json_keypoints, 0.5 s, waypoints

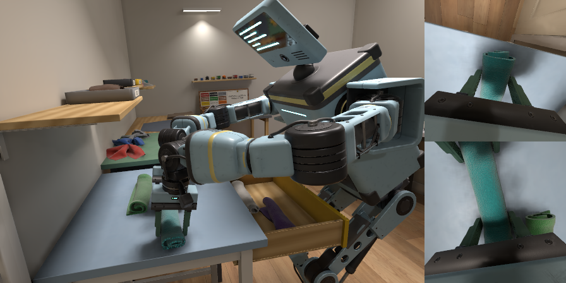R 636 80 780, 16 27 -95, 99 1 16, 58. L 631 215 780, 16 -4 -99, 99 1 16, 59. Base. Camera 614 795 1162, -17 -95 -25, -98 19 -5
{"right": {"points": [617.4, 47.2, 894.2, 597.6, 79.4, 773.9, 674.6, 80.0, 786.6]}, "left": {"points": [612.1, 219.4, 898.5, 670.0, 215.2, 786.4, 592.5, 214.7, 773.9]}, "base": [0.0, 0.0, 0.000]}

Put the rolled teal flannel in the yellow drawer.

{"right": {"points": [617.4, 47.1, 893.7, 605.8, 79.4, 774.7, 666.1, 79.8, 784.6]}, "left": {"points": [612.2, 219.4, 898.5, 662.7, 215.1, 785.2, 599.9, 214.7, 775.0]}}
